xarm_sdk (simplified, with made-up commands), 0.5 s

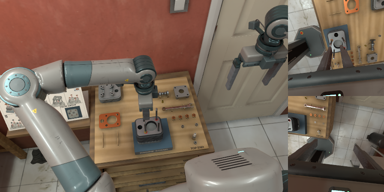R 453 -259 384, 0 0 -100, 0 -100 0, 128. L 456 117 263, 0 0 -100, 100 -6 0, 28. Base. Camera -5 151 1017, 59 -4 -81, -12 -99 -4
right.set_servo_cartesian([453.1, -259.0, 384.1, -180.0, 0.1, 0.0])
right.set_gripper_position(850)
left.set_servo_cartesian([455.5, 117.3, 262.9, 179.7, 0.1, 86.6])
left.set_gripper_position(187)
base.move(0.0, 0.0, 0.0)

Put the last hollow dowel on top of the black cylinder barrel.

right.set_servo_cartesian([454.3, -259.6, 383.4, -180.0, 0.2, 0.0])
left.set_servo_cartesian([567.5, 57.2, 238.5, 180.0, -0.3, 67.2])
base.move(0.0, -0.1, 0.0)
